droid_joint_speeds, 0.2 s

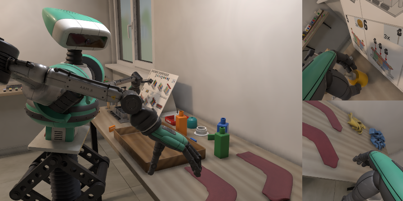R joints 46 128 -51 124 108 -32 6, 385 -460 196, 0 0 -100, 100 0 0, 96, tips 15 -12 123, 21 106 124, 4 106 125, -13 107 122, -28 104 102. L joints 6 65 26 58 20 -76 57, 295 834 63, -10 4 -99, 10 -99 -4, 33, tips 15 -24 124, 24 -72 125, 6 -72 125, -9 -40 58, -21 -40 53. Torso joints 224. Base. Camera 292 -1121 556, 6 97 -25, 100 -6 -2

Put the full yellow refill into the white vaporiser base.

[0.00, 0.00, 0.00, 0.00, 0.00, 0.00, 0.01, 0.00, 0.000, 0.000, 0.000, 0.000, 0.000, 0.000, 0.000, 0.000, 0.000, 0.000, 0.000, 0.000, 0.000, 0.000, 0.000, -0.26, -0.02, 0.31, 0.83, 0.01, -0.60, 0.04, 0.81, 0.000, 0.000, 0.000, 0.000, 0.000, 0.000, 0.000, 0.000, 0.000, -0.002, -0.002, -0.006, -0.002, -0.005, -0.009, 0.000, 0.000, 0.000, 0.00]
